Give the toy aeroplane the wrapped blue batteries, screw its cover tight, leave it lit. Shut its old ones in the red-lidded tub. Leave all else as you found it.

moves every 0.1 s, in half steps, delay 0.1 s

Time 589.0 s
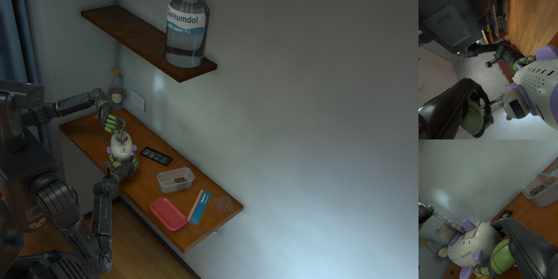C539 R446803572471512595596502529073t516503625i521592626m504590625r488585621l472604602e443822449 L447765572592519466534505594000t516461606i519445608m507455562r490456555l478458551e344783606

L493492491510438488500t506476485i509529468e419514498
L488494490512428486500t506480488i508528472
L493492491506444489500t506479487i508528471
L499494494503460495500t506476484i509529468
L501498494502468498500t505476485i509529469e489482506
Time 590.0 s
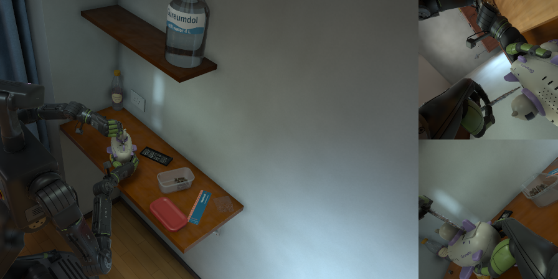C539 R446803572471513595596502528073t516503625i521592626m504590625r488585621l472604602e443822449 L446762572592510537463497593000t518463606i519447607m507455561r490456555l477457550e331784606

L508498497500438502500t502485494m500500501r500500501
L510496499498430502500t503483492i505519482l501501501
L510496502494420503500t503479489i506521479e649544413
L509496507491410505500t504476486i507523475e661518401
L505498503491418505500t504473483i507525472e633492417
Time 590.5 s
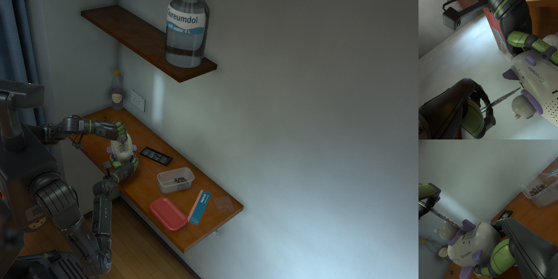C539 R446803572471512595596502528073t516503625i521592626m504590625r488585621l472604602e443822449 L447762574557512581418498558000t518465607i519448607m507455562r490457556l478458550e360801589

L502500498496442503500t504471481i508527469e584490439
L498502498500464502500t505471481i509527468
L496502501500480502500t504473483i508527469
L498500500500490500500t504478487i508526472m500500499r500500499l500499499
Lt503483491i507524476m500499498r500499498
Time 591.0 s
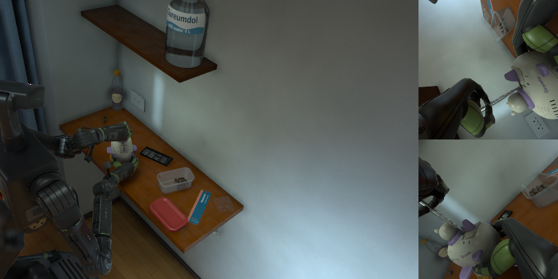C539 R446803572471512595596502529073t516503625i521592626m504590625r488585621l472604602e443822449 L446762576512518598401498513000t518462606i519446607m507455562r490457556l478458551e381800575

Lt502487494i506522480
Lt502490497i505519484
Lm500501501r499500500
L498502500
L498512502498502500500t502486494m500501502r500501501l501501501
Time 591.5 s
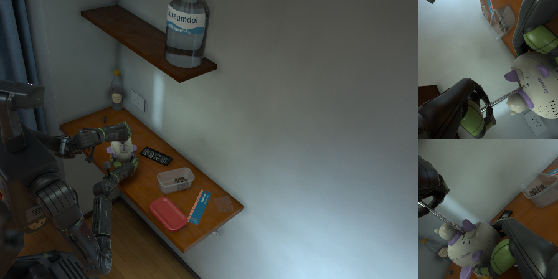C539 R446803572471512595596502529073t516503625i521592626m504590625r488585621l472604602e443822449 L446762576511518598401498511000t518465607i519448607m507454560r490456554l478457550e381800574

L498514502
L498510500498500500500t502484493i505519483
Lt503481490i506521480
Lt504477487i506523477
Lt505474485i507525474
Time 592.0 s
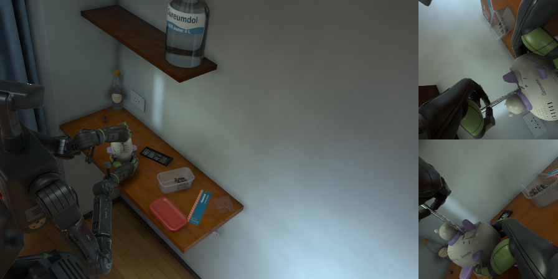C539 R446803572471512595596502529073t516503625i521592626m504590625r488585621l472604602e443822449 L446764576512519598401499512000t517465607i519448607m507455562r490457555l478458550e380801574

L498500500500510502500t505471481i508527469
L500490498502526502500t506471480i509528467
L500486498
L498490500502496500500t505476485i508527470
L500498500502482500500t503481490i507526475m500499498r500499498l500499499
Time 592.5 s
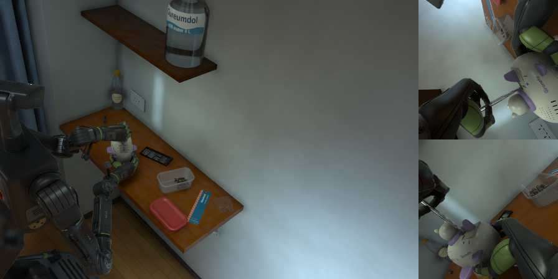C539 R446803572471512595596502529073t516503625i521592626m504590625r488585621l472604602e443822449 L446762575522518596403498523000t518462606i519446607m507455562r490457555l478458550e378801577

L500502498500482500500t502485493i506523479
L498500498500490500500t501489496i505520483
Lt502490497i505519484r499500500
Lt502489496m500501501r500500501l500500501
hold
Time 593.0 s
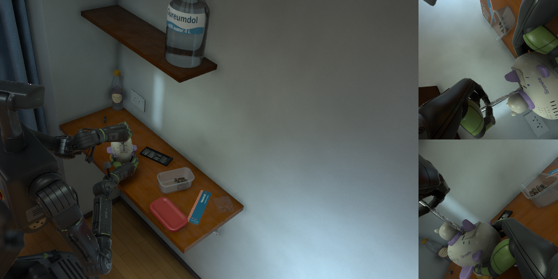C539 R446803572471512595596502529073t516503625i521592626m504590625r488585621l472604602e443822449 L446762575512517598401498512000t518465607i519448607m507454560r490456554l478457549e381800574

Lt501486494m500501502l501501501
hold
L498498500500508500500
L498496498498526500500
L498496498498524500500
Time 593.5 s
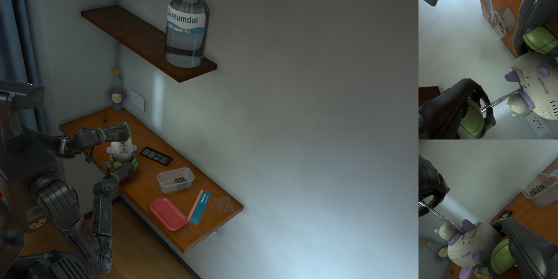C539 R446803572471512595596502529073t516503625i521592626m504590625r488585621l472604602e443822449 L446762575514517597401498515000t518466607i519448607m507455562r490456555l478458550e381800575

L498500500500496500500
L500502500500480500500
L502502498500482500500
L500500498500490500500
hold
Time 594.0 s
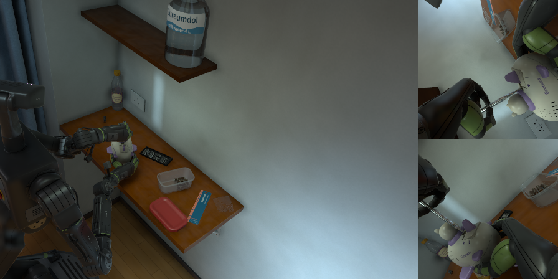C539 R446803572471512595596502529073t516503625i521592626m504590625r488585621l472604602e443822449 L446763575514518597401498515000t518466607i519448607m507455562r490456555l478458550e381801574

L496498501
hold
hold
hold
L500496500500518500500t501485493i504517485
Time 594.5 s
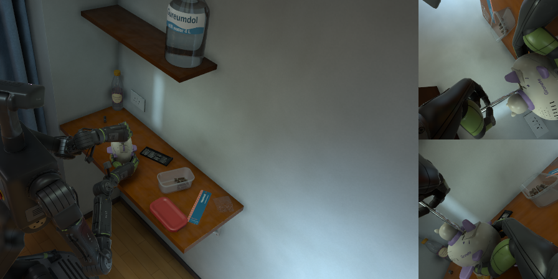C539 R446803572471512595596502529073t516503625i521592626m504590625r488585621l472604602e443822449 L446763575512518598401498513000t518466607i519448607m507455562r490456555l478458550e381800574

L500494500498530500500
L498498502498510500500
L498500502500484500500
L500500498502480500500
L500500498500486500500
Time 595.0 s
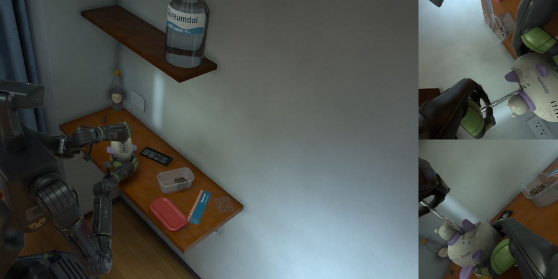C539 R446803572471512595596502529073t516503625i521592626m504590625r488585621l472604602e443822449 L446762575516519597402498517000t518465607i519448607m507455562r490456555l478458550e380801575

hold
hold
hold
hold
hold
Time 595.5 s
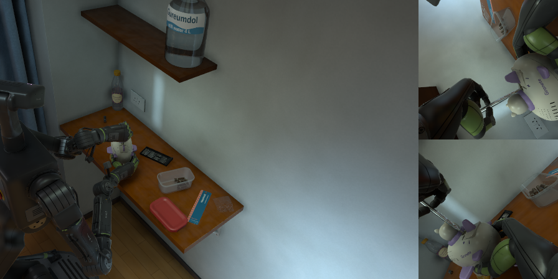C539 R446803572471512595596502529073t516503625i521592626m504590625r488585621l472604602e443822449 L446763575512519597401498513000t518465607i519448607m507455562r490456555l478458550e381800574

L500496500500518498500
L500494500499530496500
L498498500500510498500t502484492i504518485r500500501
L498500502502484500500t502485493i504517486
L502500500502480500500
